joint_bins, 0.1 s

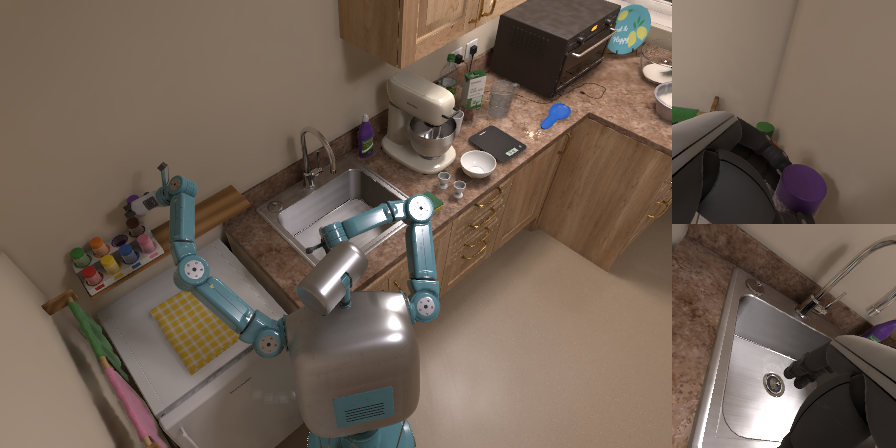R joints 137 14 -82 117 -90 98 -78, 410 3 1074, 0 0 -100, 100 0 0, 96, tips 15 -12 123, 21 106 124, 4 106 125. L joints -26 138 53 56 55 -95 139, 602 610 1272, 67 51 -55, 61 -79 1, 34, tips 15 -22 124, 21 -72 125, 4 -70 125. Torso joints 191. Base. Camera -638 98 2399, 65 -8 -75, -19 -98 -6

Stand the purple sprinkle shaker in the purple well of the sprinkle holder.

128 128 128 128 128 128 128 255 128 128 128 128 128 128 128 128 128 132 121 127 129 127 134 121 52 128 128 128 128 128 128 128 128 128 128 128 128 128
